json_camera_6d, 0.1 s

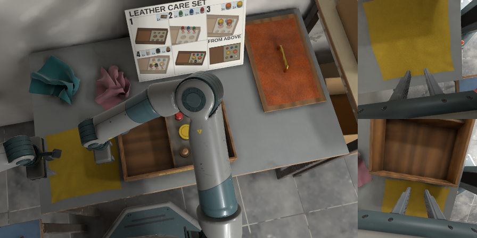R -244 116 1221, -1 30 95, 20 94 -29, 42. L -454 167 1231, -1 30 95, 20 94 -29, 42. Base. Camera 1264, 1 -30 -95
{"right": {"position": [-0.244, 0.116, 1.221], "rotation": [0.979, -0.190, 0.067, 0.201, 0.935, -0.290], "gripper": 0.042}, "left": {"position": [-0.454, 0.167, 1.231], "rotation": [0.981, -0.183, 0.070, 0.195, 0.936, -0.293], "gripper": 0.042}, "base": [0.000, 0.000, 0.000]}

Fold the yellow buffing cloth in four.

{"right": {"position": [-0.245, 0.126, 1.252], "rotation": [0.979, -0.191, 0.069, 0.203, 0.936, -0.289], "gripper": 0.042}, "left": {"position": [-0.454, 0.170, 1.241], "rotation": [0.981, -0.182, 0.070, 0.195, 0.937, -0.291], "gripper": 0.042}, "base": [0.000, 0.000, 0.000]}
